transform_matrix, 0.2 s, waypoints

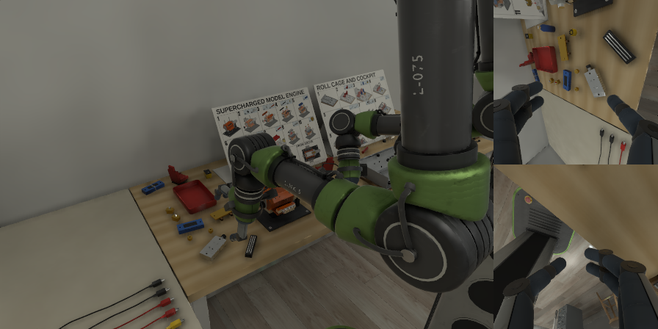R 204 -175 842, -15 -7 -99, 43 -90 0, 26, tips 0 -22 145, 12 20 146, -12 21 146. L 401 139 916, 64 -22 -74, -64 39 -66, 90, tips 0 54 145, 12 -53 146, -12 -53 147. Base. Camera -36 601 1421, 55 -68 -50, -79 -61 -3
right matrix: 0.891 0.427 -0.154 0.204 0.421 -0.904 -0.073 -0.175 -0.170 0.001 -0.985 0.842; gripper: 0.026; thumb: 0.000 -0.022 0.145; index: 0.012 0.020 0.146; middle: -0.012 0.021 0.146
left matrix: -0.429 -0.640 0.638 0.401 -0.897 0.387 -0.215 0.139 -0.109 -0.664 -0.739 0.916; gripper: 0.090; thumb: 0.000 0.054 0.145; index: 0.012 -0.053 0.146; middle: -0.012 -0.053 0.147
base: 0.000 0.000 0.000

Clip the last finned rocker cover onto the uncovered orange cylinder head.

right matrix: 0.891 0.427 -0.154 0.205 0.421 -0.904 -0.073 -0.175 -0.171 0.001 -0.985 0.842; thumb: 0.000 -0.023 0.145; middle: -0.012 0.021 0.147
left matrix: -0.740 -0.416 0.529 0.391 -0.638 0.683 -0.355 0.115 -0.214 -0.600 -0.771 0.917; middle: -0.012 -0.052 0.147
